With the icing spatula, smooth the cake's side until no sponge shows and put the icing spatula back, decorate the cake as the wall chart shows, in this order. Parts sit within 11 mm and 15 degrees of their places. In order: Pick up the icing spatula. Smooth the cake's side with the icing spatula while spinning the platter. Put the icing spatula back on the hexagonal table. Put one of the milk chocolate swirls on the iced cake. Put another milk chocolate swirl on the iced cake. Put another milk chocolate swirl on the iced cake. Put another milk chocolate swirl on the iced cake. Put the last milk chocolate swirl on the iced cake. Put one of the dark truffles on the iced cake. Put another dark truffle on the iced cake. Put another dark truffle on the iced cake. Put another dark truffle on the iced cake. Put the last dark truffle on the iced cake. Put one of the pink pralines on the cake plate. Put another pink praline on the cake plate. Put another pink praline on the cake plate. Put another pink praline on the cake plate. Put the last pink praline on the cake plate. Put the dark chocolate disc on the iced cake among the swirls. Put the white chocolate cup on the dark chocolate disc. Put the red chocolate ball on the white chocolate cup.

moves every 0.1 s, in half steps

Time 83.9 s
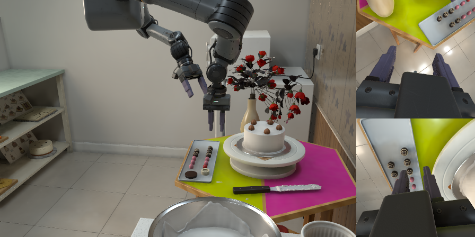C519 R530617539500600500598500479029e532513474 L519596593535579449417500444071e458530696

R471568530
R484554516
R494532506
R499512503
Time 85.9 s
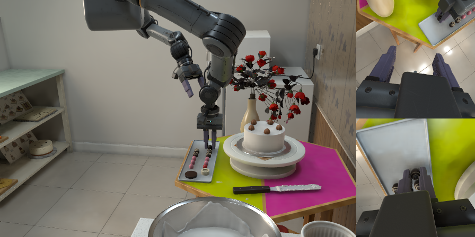C519 R526634544500600500598500479018e529523481 L519596594535578449417500444071e458530696

R513436495500494500500
R522428490500490500500
R536422483500486500500
R548420476499482503500e516436475
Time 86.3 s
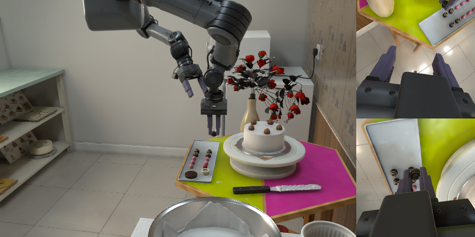C519 R531618542501600501599499486018e532514476 L519596594535578449417500444071e458530696

R560422472498480501500e514432476
R564426472500480500500e508438473
R567432468500482500500
R572438465500482500500
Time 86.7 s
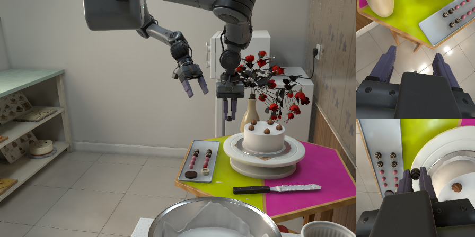C519 R545602535500600501600500501018e534500470 L519596593535578449417500444071e458530696

R577448462498480501500
R583456459500480500500
R585466456500482500500
R584478454500482500500e505472502
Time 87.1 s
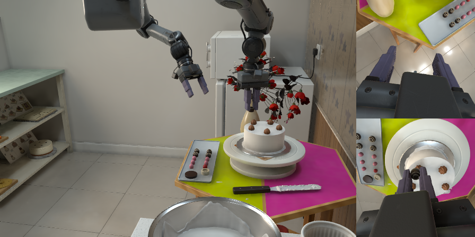C519 R563591526500600501599500516018e534492466 L519596593535578449417500444071e458530696

R583492457500484500500
R578504460499488498500
R556522469
R533536482
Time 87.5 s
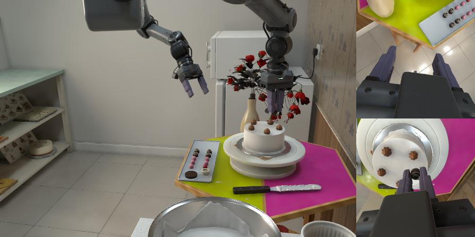C519 R579592517500600500597500525018e535490468 L519596593535578449417500444071e458531696

R514546492500500500500
R504548500
R499536503
R498520501
